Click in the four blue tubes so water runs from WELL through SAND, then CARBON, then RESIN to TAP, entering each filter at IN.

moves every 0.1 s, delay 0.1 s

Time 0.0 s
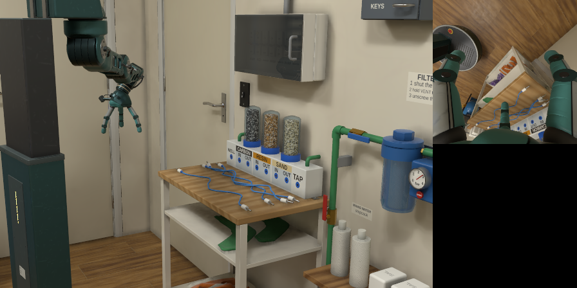C513 R397615809500600500576500565148t500416653i573542653m427542653e405546756

hold
B504500502
B514500508
B529500517
B543501525
R503503504 B554502531
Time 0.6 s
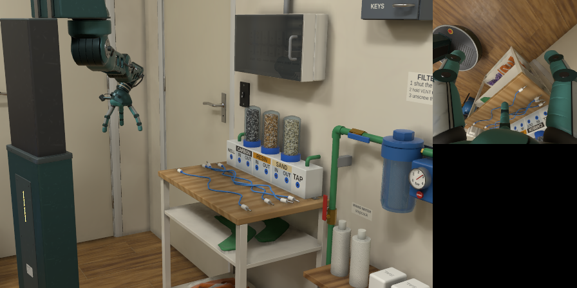C513 R398614814500600501574499567148t500416653i573542653m427542653e407546760

B561502534
B564502534
B562502533
B557502532
B548501527
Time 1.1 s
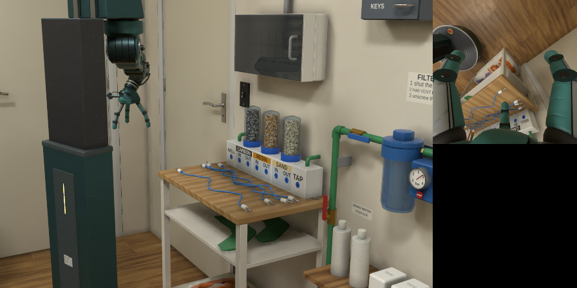C513 R402615838500600500565500576148t500416653i573542653m427542653e417545784

B537501520
B523500512
R499498497
hold
hold
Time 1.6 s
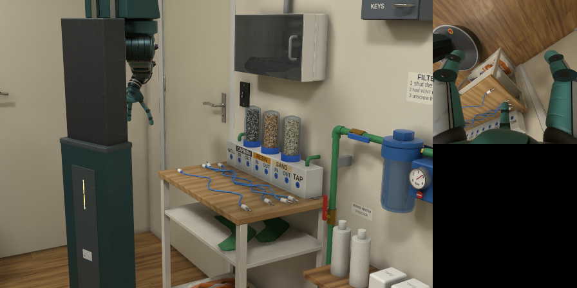C513 R403615848500600500561500579148t500416653i573542653m427542653e421545797

hold
hold
hold
hold
hold
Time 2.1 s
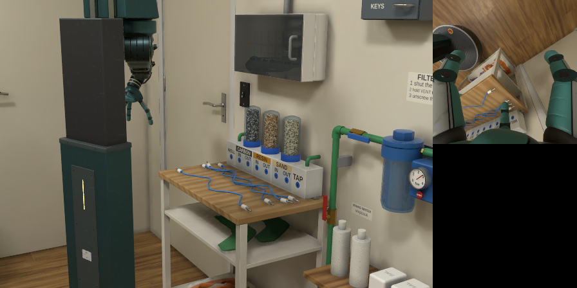C513 R403615847500600500561500579148t500416653i573542653m427542653e421546796

hold
hold
R505503505501506500500t500501500i499500500m501500500
R512506510503513500500t500507500i494497500m506497500
R527511512504521501500t500512500i490494500m510494500
